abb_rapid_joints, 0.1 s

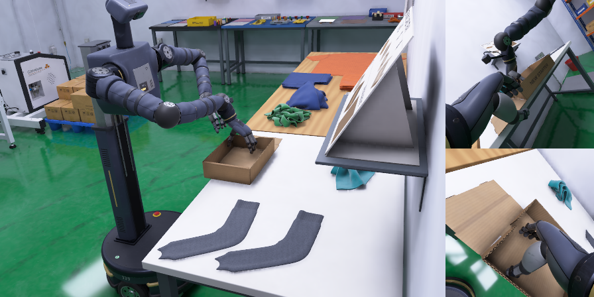R joints 74 12 -94 89 48 -74 76, 531 46 835, -17 -2 -99, 98 14 -17, 88, tips 15 -5 124, 21 98 125, 4 98 125, -13 99 122, -27 99 105. L joints 22 78 -73 129 -94 -19 143, 379 155 863, 43 -48 -77, -51 57 -64, 42, tips 15 -18 124, 21 -75 125, 3 -75 125, -12 -76 122, -28 -78 109. Torso joints 681. Base. Camera 1114 -1431 1575, -37 82 -42, 92 38 -8
T_ROB_R: MoveAbsJ [74.0,12.4,-93.9,89.2,48.0,-74.5,75.8], vmax, fine, tool0;
T_ROB_R: g_MoveTo 87.9;
T_ROB_R: Set_thumb [15.0,-4.6,124.3];
T_ROB_R: Set_index [21.1,98.3,125.5];
T_ROB_R: Set_middle [3.8,98.4,125.1];
T_ROB_R: Set_ring [-12.8,99.1,121.8];
T_ROB_R: Set_little [-27.3,98.6,105.3];
T_ROB_L: MoveAbsJ [22.4,77.8,-73.2,128.8,-94.2,-18.8,143.4], vmax, fine, tool0;
T_ROB_L: g_MoveTo 41.8;
T_ROB_L: Set_thumb [14.6,-18.3,124.1];
T_ROB_L: Set_index [20.8,-75.1,125.2];
T_ROB_L: Set_middle [3.5,-75.3,125.3];
T_ROB_L: Set_ring [-12.2,-76.2,121.5];
T_ROB_L: Set_little [-27.6,-78.1,109.5];
Set_torso [681.3];
Set_base [0.0,0.0,0.0];

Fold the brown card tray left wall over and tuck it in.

T_ROB_R: MoveAbsJ [74.1,12.6,-95.2,92.2,47.3,-75.4,78.6], vmax, fine, tool0;
T_ROB_R: g_MoveTo 87.8;
T_ROB_R: Set_index [21.0,97.9,125.3];
T_ROB_R: Set_middle [3.8,98.3,125.0];
T_ROB_R: Set_ring [-12.8,98.7,121.7];
T_ROB_R: Set_little [-27.3,98.8,105.5];
T_ROB_L: MoveAbsJ [22.4,77.7,-73.2,128.7,-94.4,-18.8,143.6], vmax, fine, tool0;
T_ROB_L: Set_thumb [14.6,-18.1,124.1];
T_ROB_L: Set_index [20.7,-75.3,125.2];
T_ROB_L: Set_middle [3.9,-74.8,125.0];
T_ROB_L: Set_little [-27.6,-78.0,109.5];
